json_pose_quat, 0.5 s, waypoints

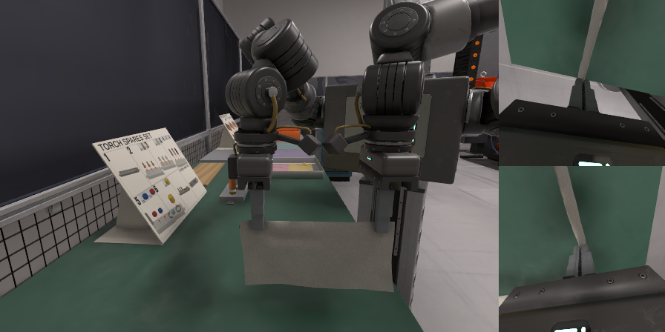R 632 -80 155, 0 0 -100, 86 51 0, 2. L 529 87 155, 0 0 -100, -86 -52 0, 2. Base. Camera 973 168 349, -77 -60 -23, -61 79 -3
{"right": {"position": [0.632, -0.080, 0.155], "rotation": [0.001, -0.495, -0.869, 0.001], "gripper": 0.002}, "left": {"position": [0.529, 0.087, 0.155], "rotation": [0.000, -0.871, 0.491, 0.000], "gripper": 0.002}, "base": [0.000, 0.000, 0.000]}

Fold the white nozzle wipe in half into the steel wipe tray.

{"right": {"position": [0.633, -0.081, 0.184], "rotation": [0.001, -0.495, -0.869, 0.002], "gripper": 0.000}, "left": {"position": [0.529, 0.087, 0.184], "rotation": [0.001, -0.871, 0.491, 0.001], "gripper": 0.000}}
